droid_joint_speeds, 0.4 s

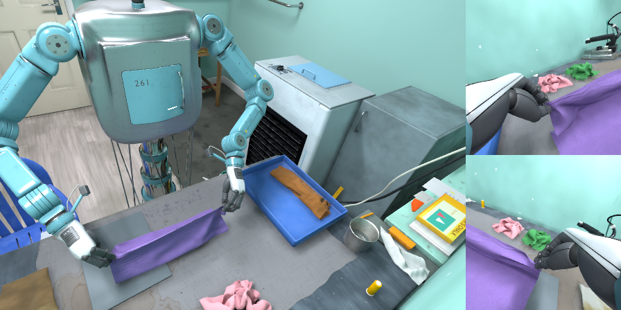R joints 11 50 -29 92 60 -23 20, 487 -284 120, 18 46 -87, 98 -1 20, 0, tips 15 43 125, 22 49 125, 6 49 126. L joints 37 37 -70 98 2 -37 89, 488 79 120, 18 -47 -87, -98 0 -21, 0, tips 15 -43 122, 22 -52 124, 5 -52 124. Torso joints 438. Base. Camera 945 -253 814, -62 46 -64, 53 84 9

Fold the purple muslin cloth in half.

[-0.58, -0.12, 0.24, 0.12, -0.44, 0.63, -0.08, 0.99, 0.000, 0.000, 0.000, 0.000, 0.000, 0.000, 0.000, 0.000, 0.000, -0.66, -0.08, 0.30, 0.08, -1.23, 0.08, 0.40, 1.00, 0.000, 0.000, 0.000, 0.000, 0.000, 0.000, 0.000, 0.000, 0.000, 0.000, 0.000, 0.000, 0.000]
